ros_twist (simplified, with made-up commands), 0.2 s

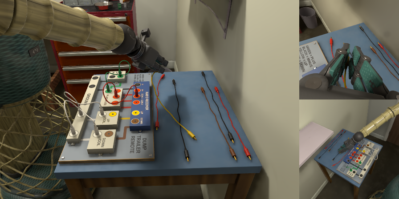R 704 39 123, 37 66 -65, 87 -49 -1, 10. Camera 850 -690 493, -21 79 -58, 97 23 -3

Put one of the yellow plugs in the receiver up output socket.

twist: {linear: {x: -0.042, y: -0.131, z: 0.066}, angular: {x: -0.61, y: 0.35, z: -0.32}}
gripper: {position: 0.005}
